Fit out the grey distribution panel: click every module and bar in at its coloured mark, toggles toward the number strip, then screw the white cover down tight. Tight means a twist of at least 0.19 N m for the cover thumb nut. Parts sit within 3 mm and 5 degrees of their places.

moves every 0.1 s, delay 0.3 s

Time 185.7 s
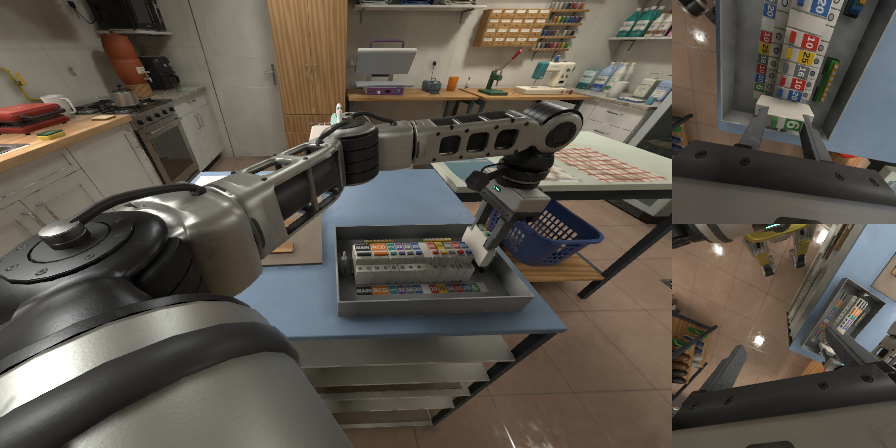C539 R550500261500600500432500574110e570467196 L575586338500600501496499600043e503538335 E548539

L500511500
L500513500
L500518500
L500523500499500500500
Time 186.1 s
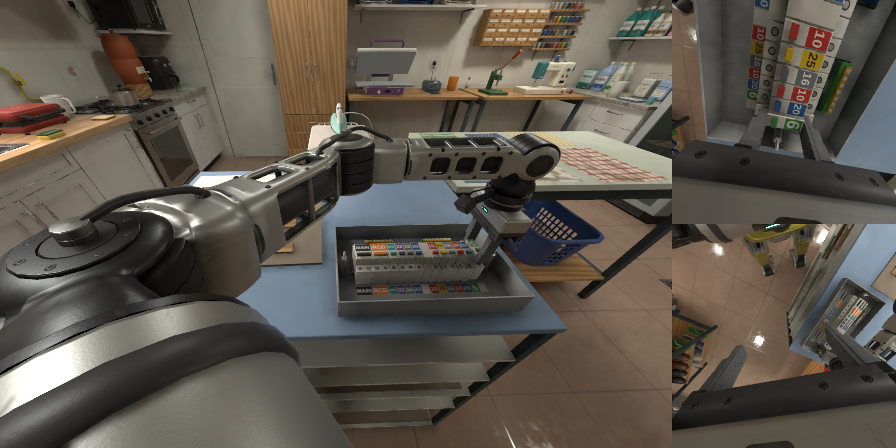C539 R550500261500600500432500574110e570467196 L574594338500600501496499600043e502540335 E548539

L500524501
L500521500
L500511500
L501500500
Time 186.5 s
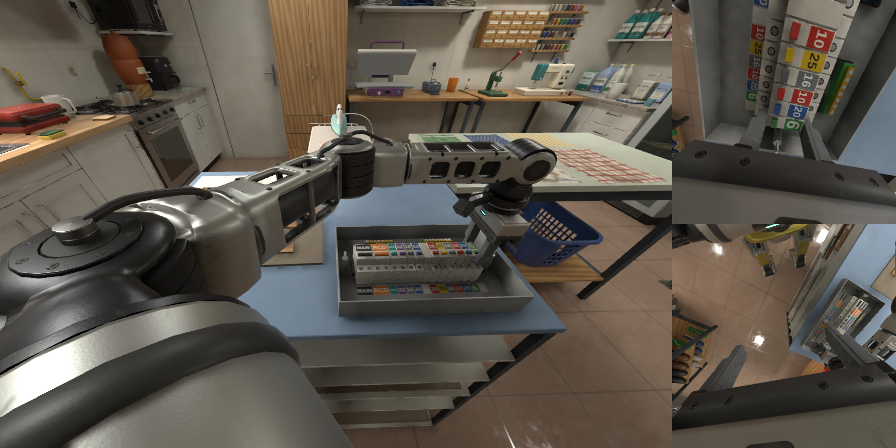C539 R550500261500600500432500574110e571468196 L575594338500600501496499600043e503541335 E548539

L501498500
L501497500
hold
hold
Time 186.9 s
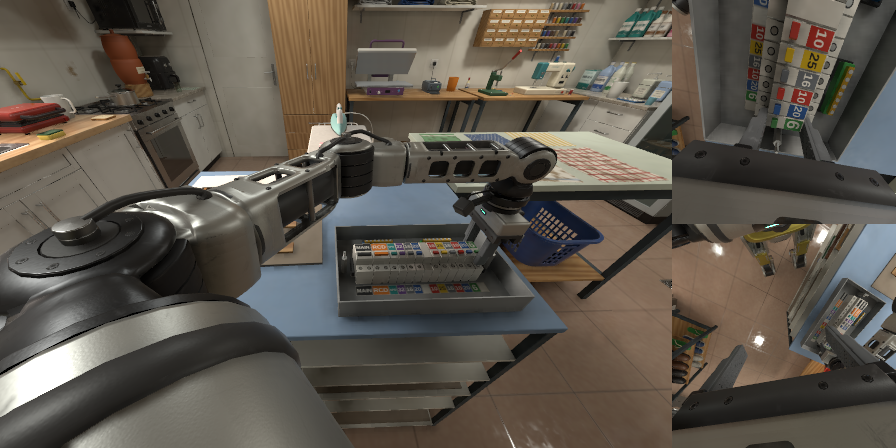C539 R550500261500600500432500574110e570467196 L574594338500600500496500600043e502541335 E548539

L501497500500500500511
hold
hold
hold
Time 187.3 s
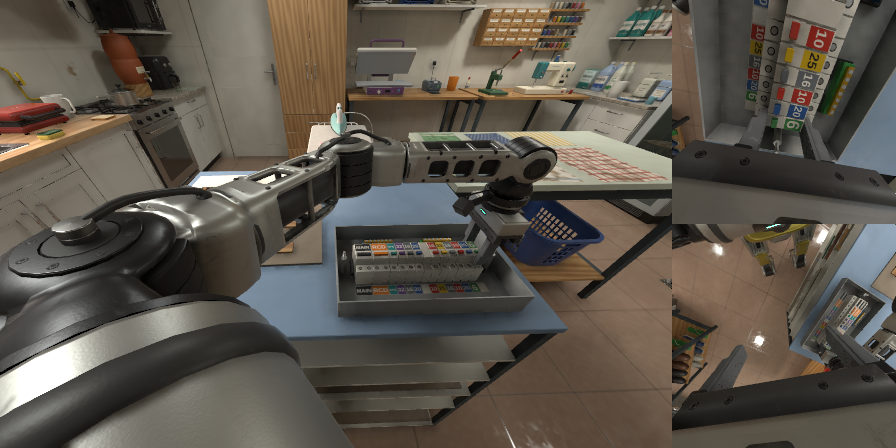C539 R550500261500600500432500574110e570467196 L574594338500600501496499600045e502541335 E548539

L500498500
L500484500
L496470500
L479473505e481487512
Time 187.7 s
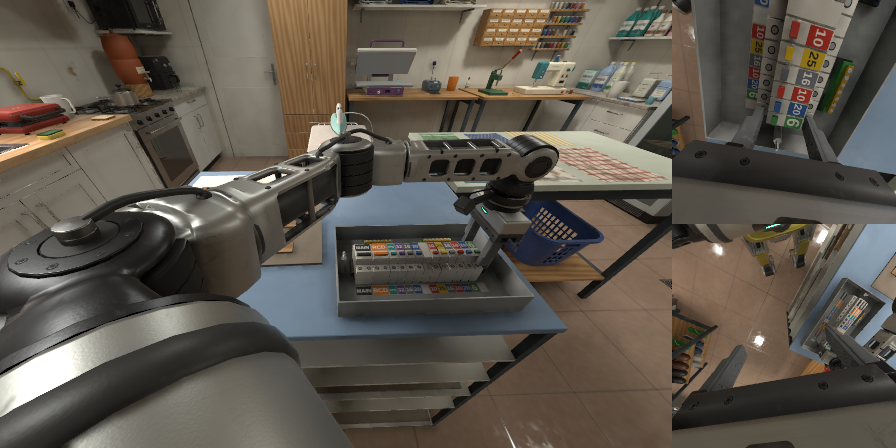C539 R550500261500600500432500574110e570467196 L575593338500600500496500600054e502541335 E548539

L460483510e461490521
L450490513
L449493513
L450495512
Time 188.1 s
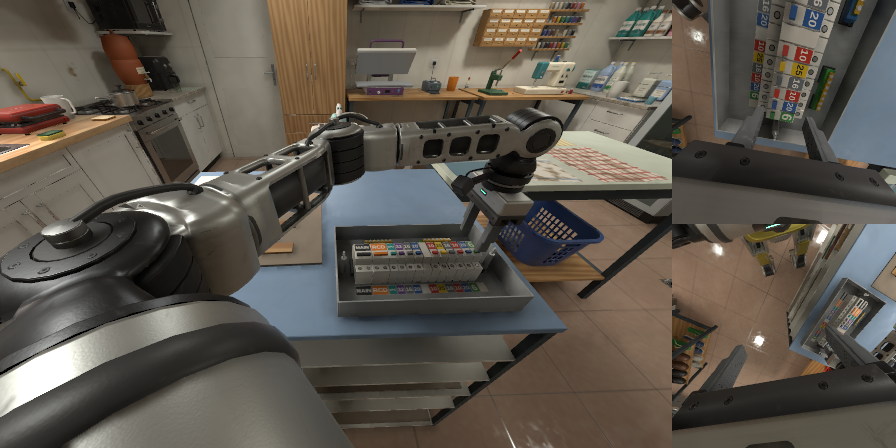C539 R550500261500600500432500574110e570467196 L563581341501600501496499600054e493535340 E548539

L449496512
L449497513499499501500
L449498513499499501503
L450498512
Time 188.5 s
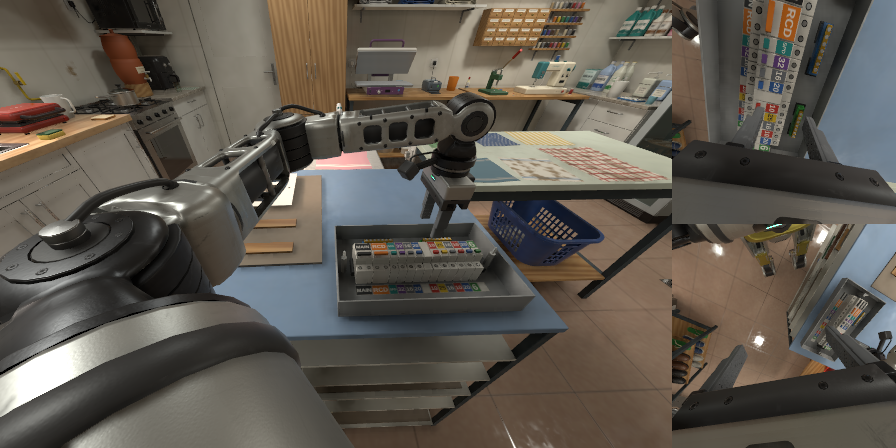C539 R550500261500600500432500574110e570467196 L540579346501600501496499600054e471535346 E548539

L450498512
L450499513e452496491
L450499513
L450499512
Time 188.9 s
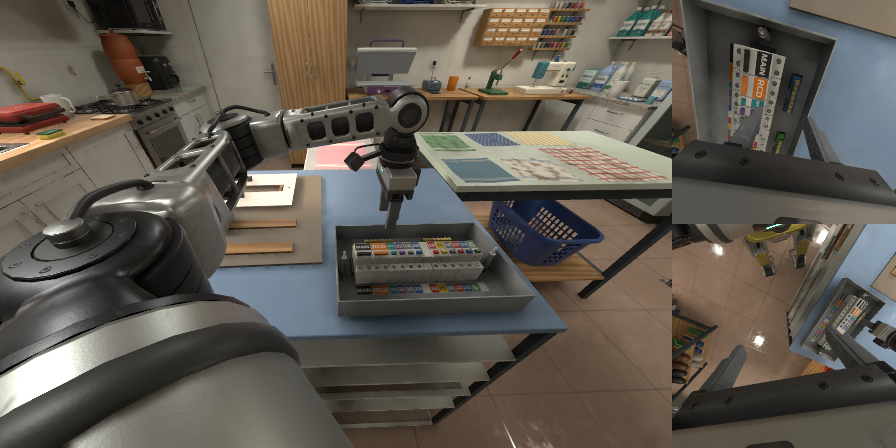C539 R550500261500600500432500574110e570467196 L520578351500600500495500600057e449536345 E548539

L450500512
L450500513500499500500
L450500513
L450500513
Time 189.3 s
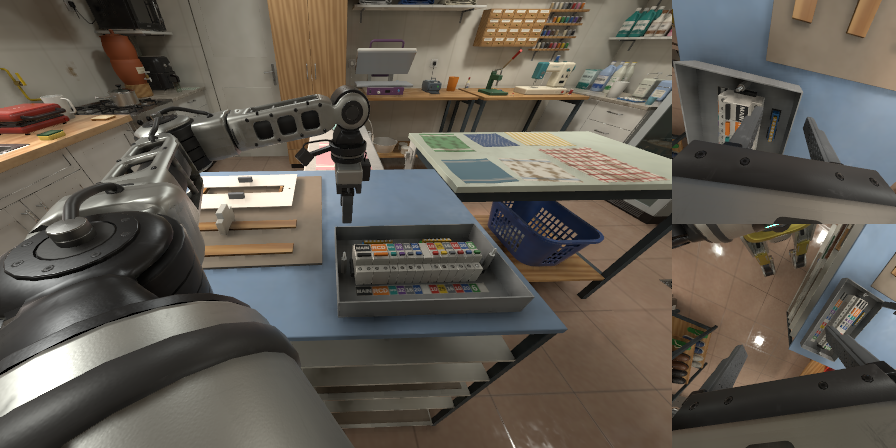C539 R550501261500600500432500574110e570467196 L498578356500600500495500600057e429535337 E548539

L450501513500500501500
L450501512
L450501512
L450502513e478500476
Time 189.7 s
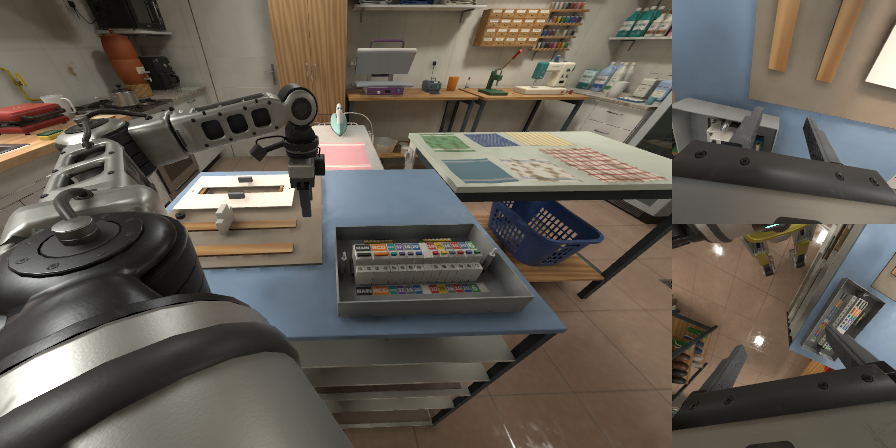C539 R550501261500600500432500574110e570467196 L475579361500600500494500600057e413533326 E548539

L449503513e482502478
L450503513
L450504512500499501500
L450506512
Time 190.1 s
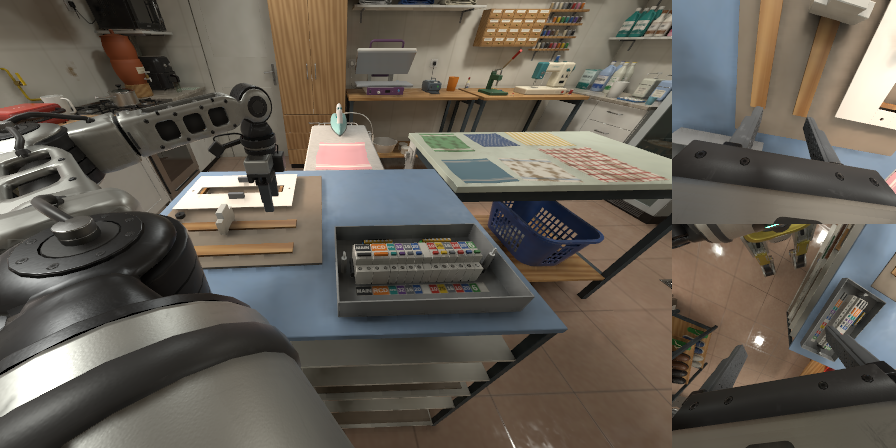C539 R550500261500600500432500574110e570467196 L453579367500600500494500600057e403533315 E548539

L452507513
L458508511
L466509508
L479508505
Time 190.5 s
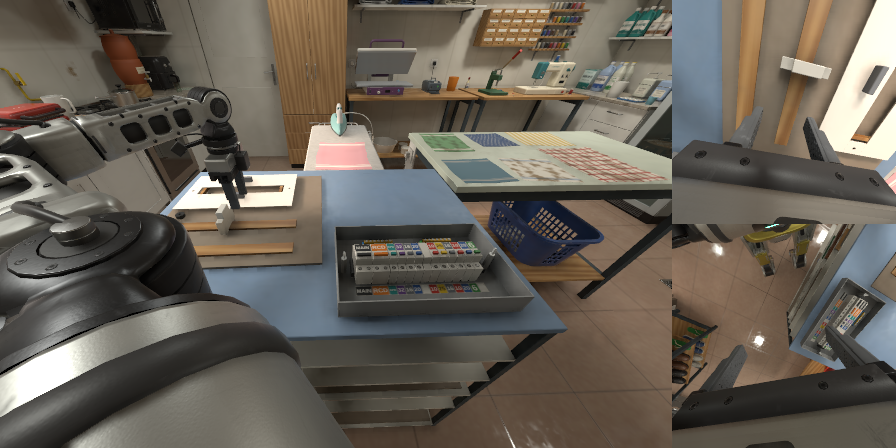C539 R550500261500600500432500574110e570467196 L431582372500600500493500600057e399532308 E548539

L491507503
L497504501
hold
hold
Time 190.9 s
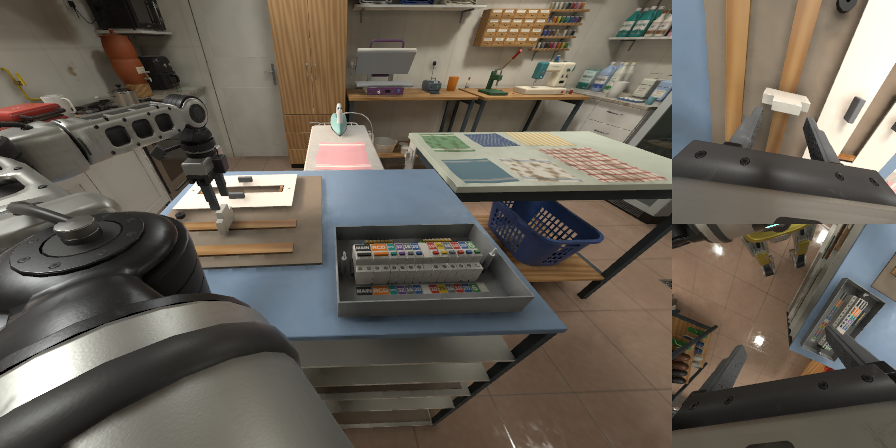C539 R550500261500600500432500574110e570467196 L420585375500600500493500600057e398531306 E548539

hold
hold
L500514501
L500525501e500506501
L501521501e500506500
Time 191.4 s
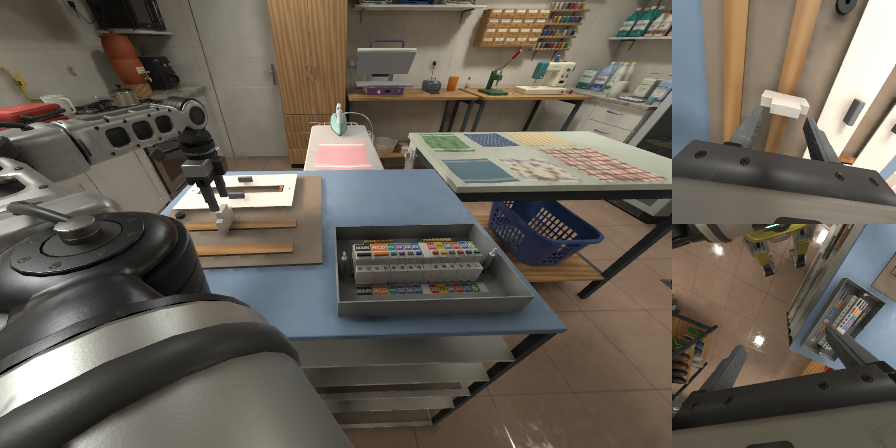C539 R550500261500600500432500574110e570467196 L420585375500600500493500600057e398531306 E548539

L501512501e500502500
Le500499499
hold
L500500500
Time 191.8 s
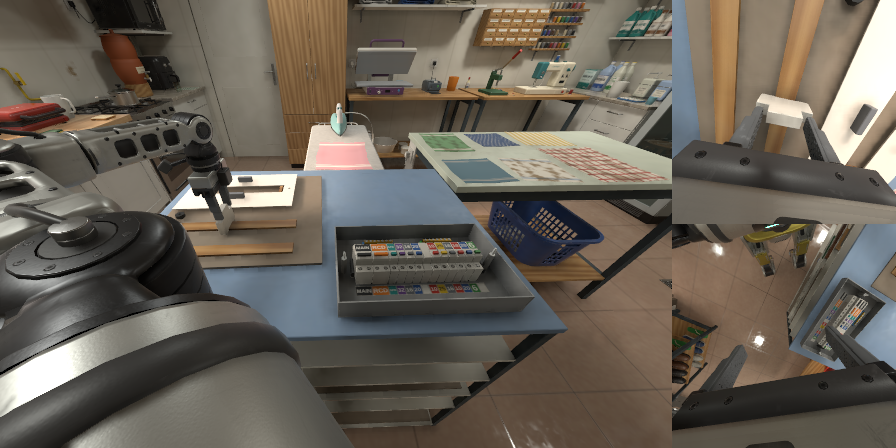C539 R550501261500600500432500574110e570467196 L420594375500600500493500600057e398533307 E548539

L500500500500500500477
hold
hold
hold
hold
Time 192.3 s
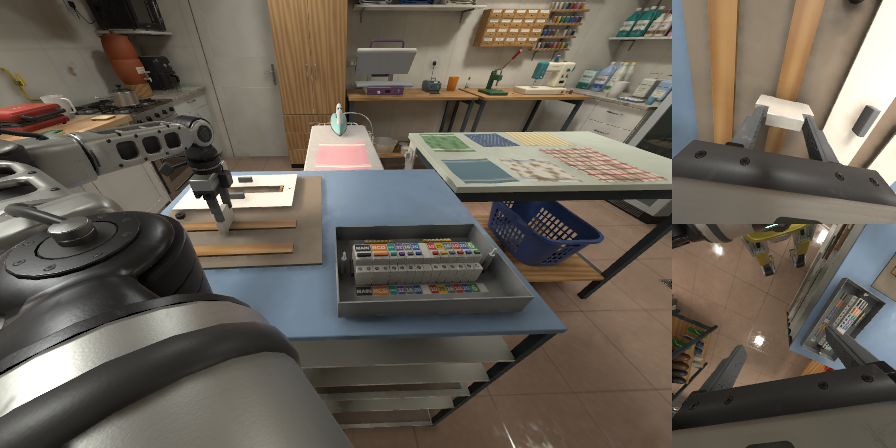C539 R550501261500600500432500574110e570467196 L420594375500600500493500600043e398533307 E548539

hold
L500480500
L500459500
L500452499
L503455498
L522468495500500500500
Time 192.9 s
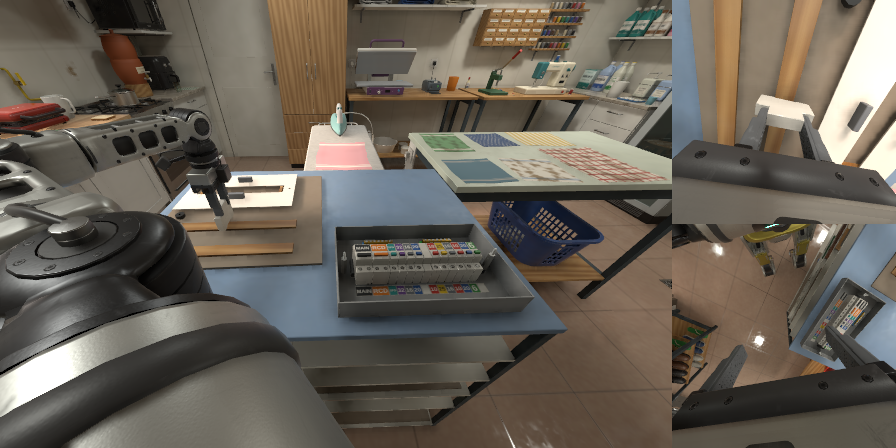C539 R550501261500600500432500574110e571467195 L420586375500600500493500600043e398532306 E548539

L541482491
L551490488
L553493487
L552495487e513506520
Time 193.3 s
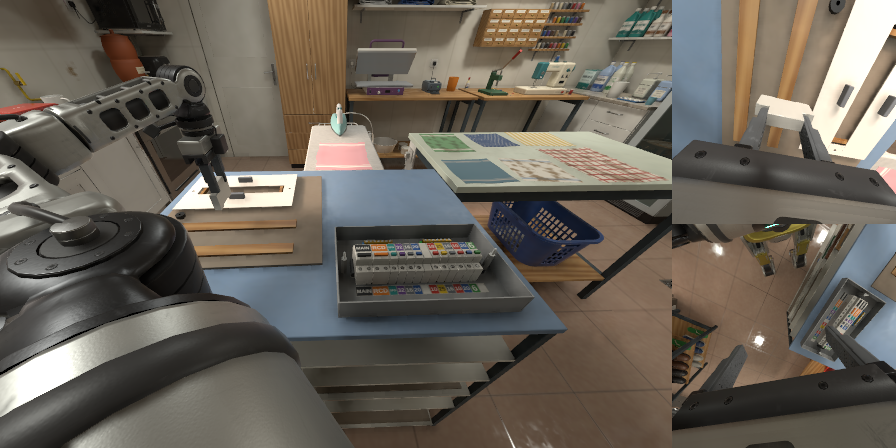C539 R550501261500600500432500574110e571467196 L430571373500600501493499600043e399531309 E548539

L552497488e516504521
L552497488e518502523
L552498487
L552498487
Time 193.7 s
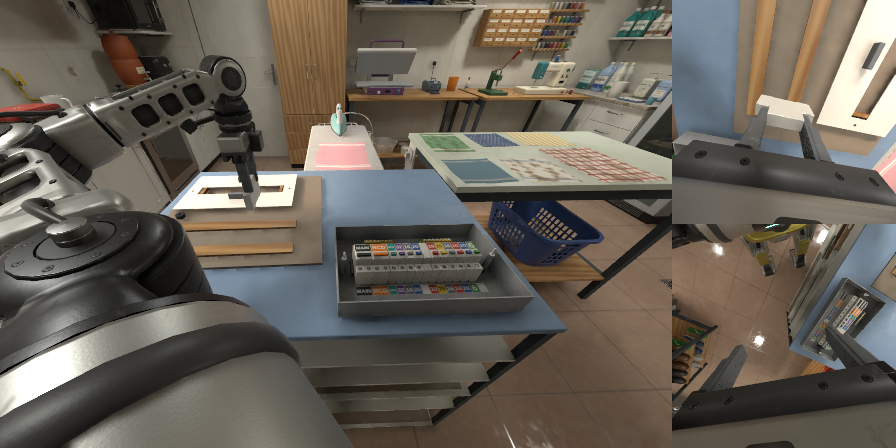C539 R550500261500600500432500574110e570467196 L456568367499600501493499600043e405532317 E548539

L552498487
L552498488
L552499488500501499500
L552500488
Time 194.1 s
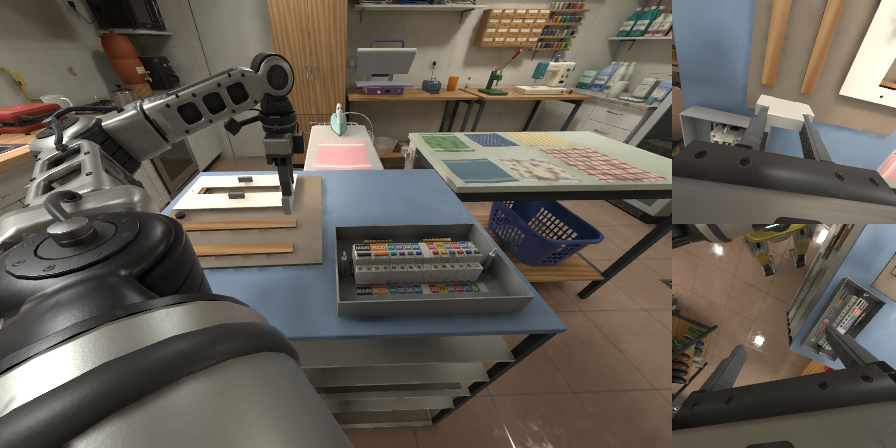C539 R550500261500600500432500574110e570467196 L476567362499600500493499600043e416533329 E548539

L551500488
L551500488e543500519
L552500487e545499516
L552501487e548499513
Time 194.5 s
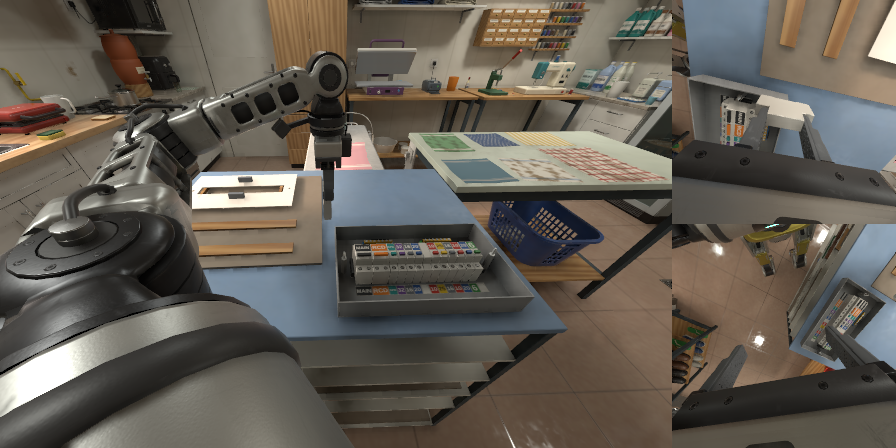C539 R550501261500600500432500574110e570467196 L499567357500600500494500600043e433535339 E548539

L552502488e548500510
Re500501500 L552502488e548494505
Re500502500 L552502487e547490501
L551502487e547493498
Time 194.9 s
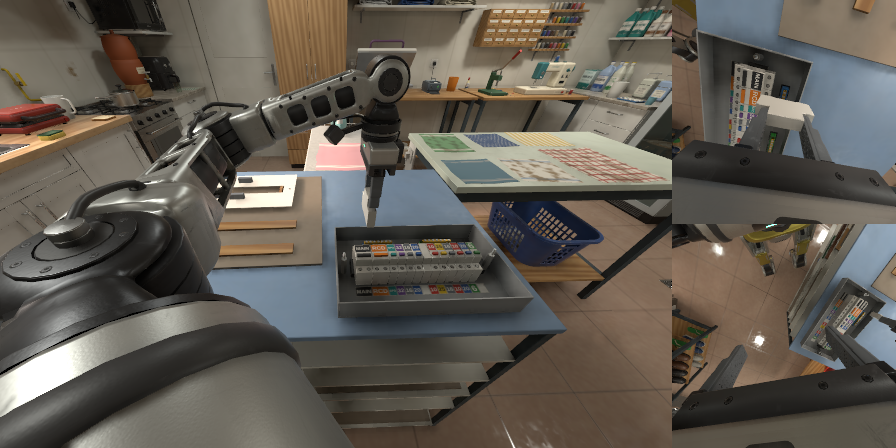C539 R550501261500600500432500574110e571467195 L523568351500600500494500600043e454535345 E548539

L551502488500501500500e549495494
L552504488
L552505488
L551506488
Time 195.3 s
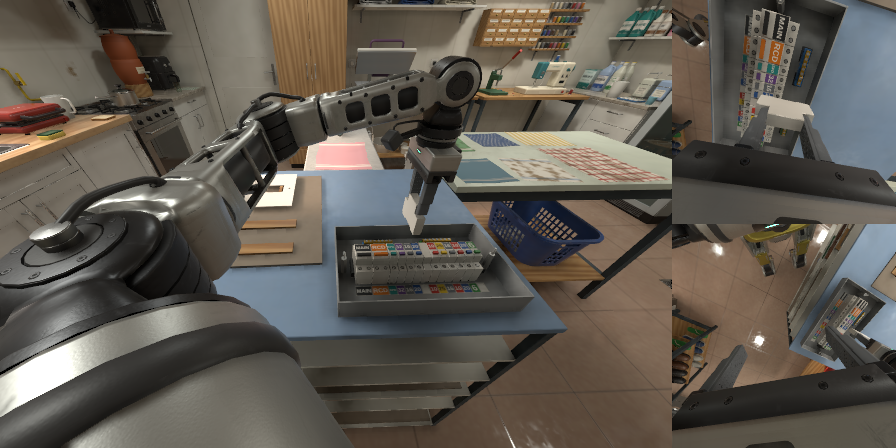C539 R550500261500600500432500574110e570467196 L549569345499600500495500600043e476531345 E548539

L550507488
L544510489
L536511492
L522510496
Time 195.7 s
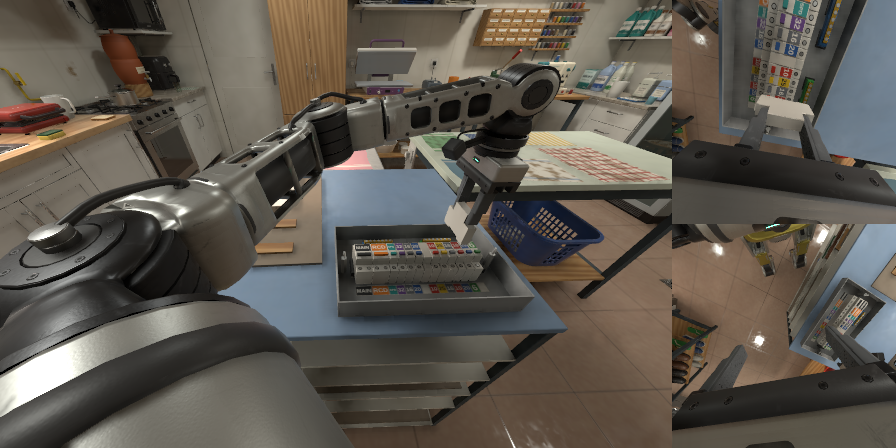C539 R550500261500600500432500574110e570467196 L569571341499600500495500600043e499530337 E548539

L510508498
L503505500
hold
hold
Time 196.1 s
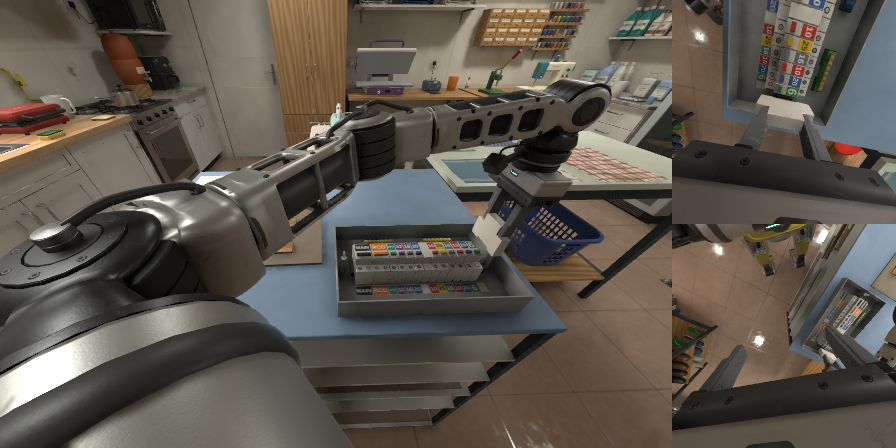C539 R550500261500600500432500574110e570467196 L580575338499600500495500600043e509531330 E548539

hold
hold
L498519500
L498536500500501499500
L498532500
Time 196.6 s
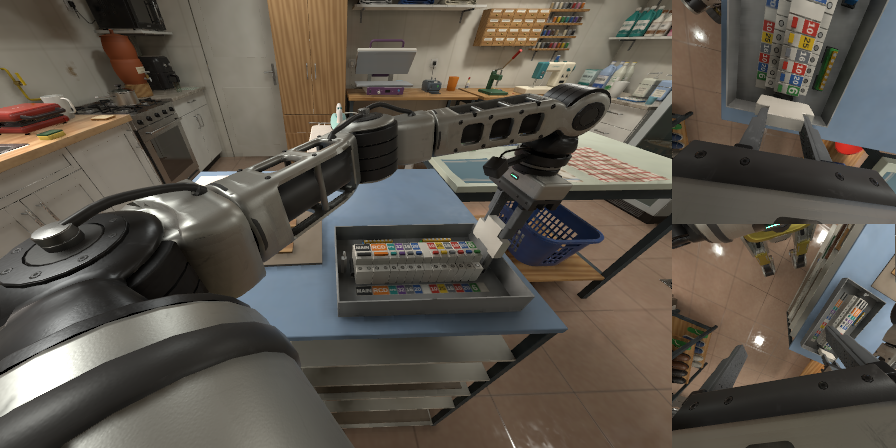C539 R550500261500600500432500574110e570467196 L580576338500600500495500600043e509532330 E548539

L498518500e496506503
L499507500
L500501500
hold
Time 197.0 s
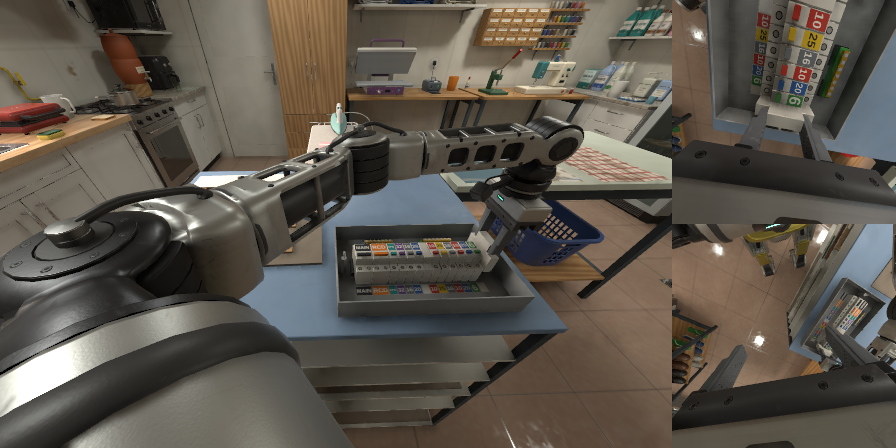C539 R550500261500600500432500574110e570467196 L579588338500600500496500600043e507537332 E548539

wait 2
L500502500
L499504499500499500500
L499508499
L500510500
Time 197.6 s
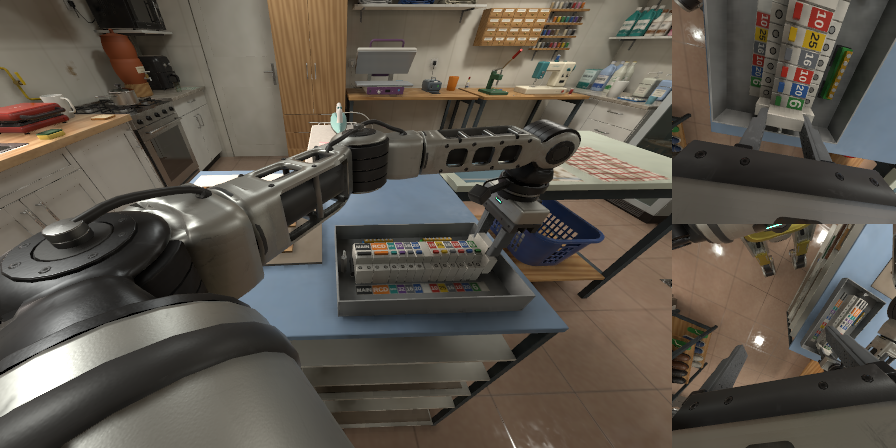C539 R550500261500600500432500574110e570467196 L579588338501600500496500600043e507537332 E548539

L500507500
hold
hold
L500502501
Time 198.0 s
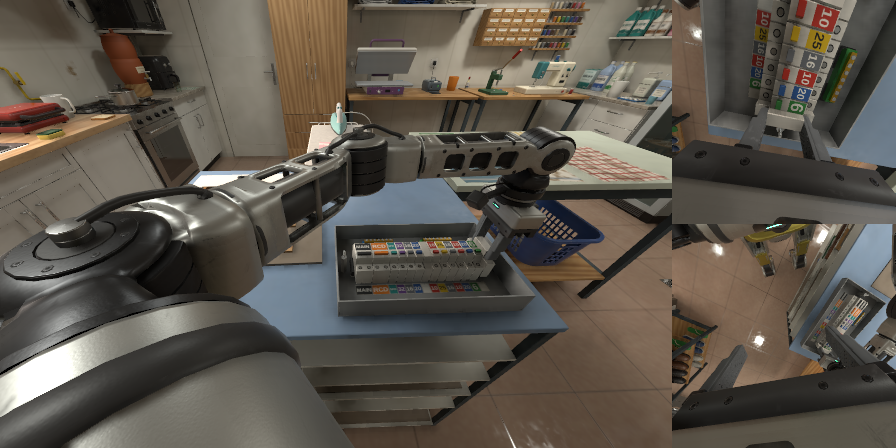C539 R550500261500600500432500574110e570467196 L579591338500600500495500600043e507539332 E548539

L501506501
L501510500
L500513500
L500517500
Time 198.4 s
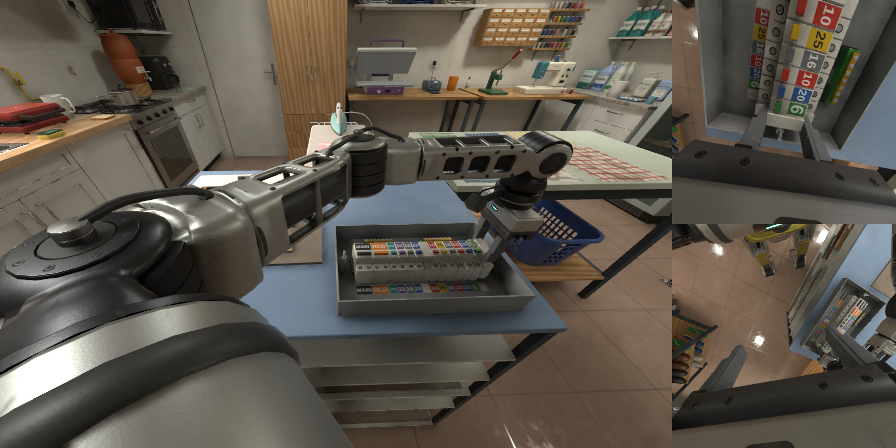C539 R550500261500600500432500574110e570467196 L579593338500600500495500600043e507540332 E548539

L500523500
L500523500
L500521500
L500510500
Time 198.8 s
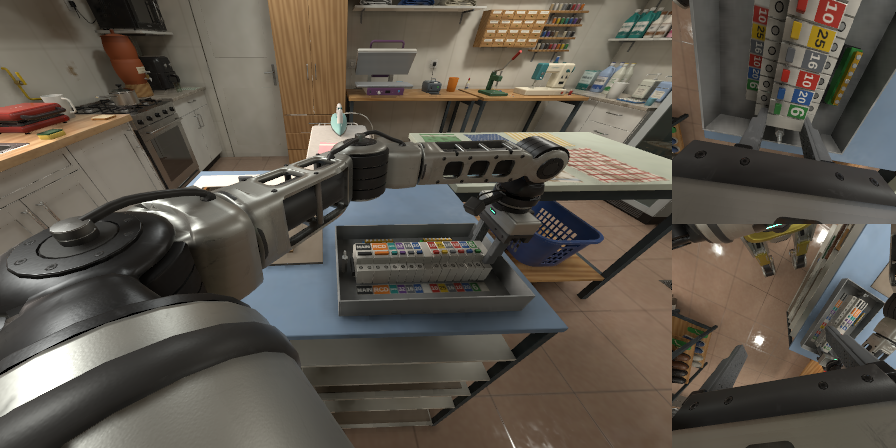C539 R550500261500600500432500574110e571468196 L580594339501600501495499600043e508541332 E548539

L500500500
L500497500
hold
hold
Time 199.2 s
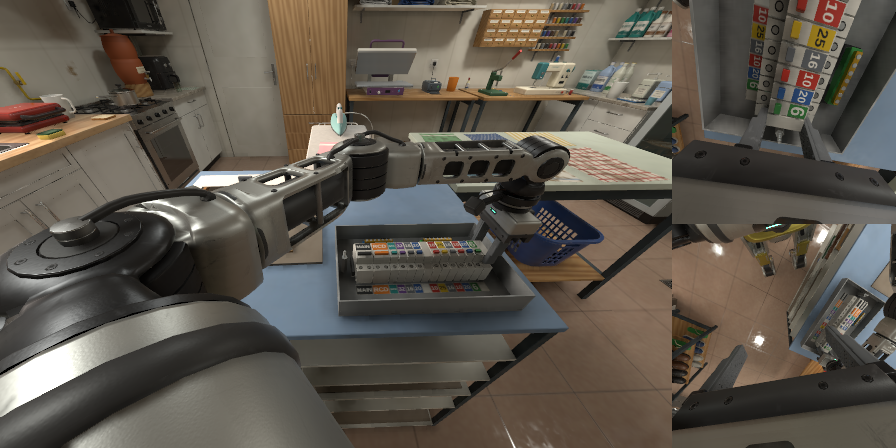C539 R550500261500600500432500574110e570467196 L579593338501600500495500600043e507540332 E548539

hold
L500497499500500500511
hold
hold
hold
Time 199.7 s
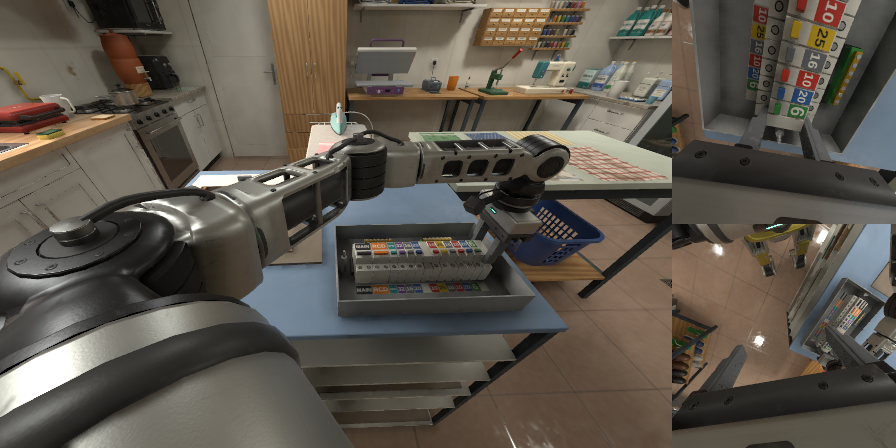C539 R550500261500600500432500574110e570467196 L579593338501600501495500600052e507540332 E548539

L500498500
L500484500
L497470502
L480472509500500501500e483485512
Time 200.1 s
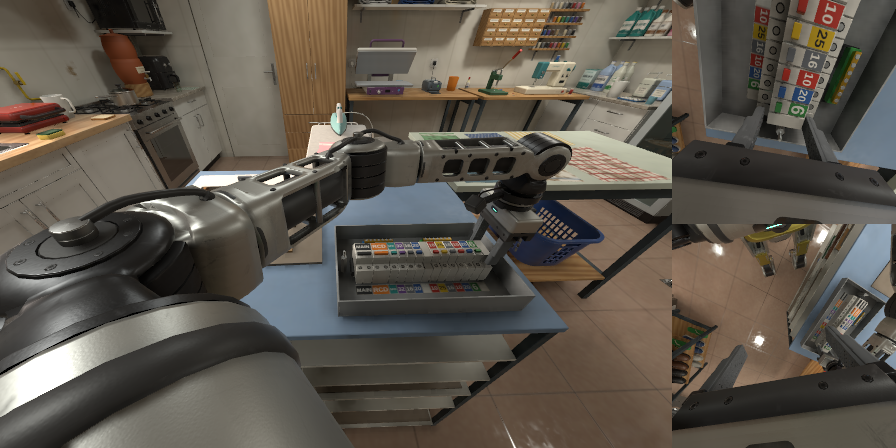C539 R550500261500600500432500574110e570467196 L579592338501600500495500600054e507540332 E548539

L461483517e465490523
L452491521499500501500
L451494521499500502500
L453494520500500502500
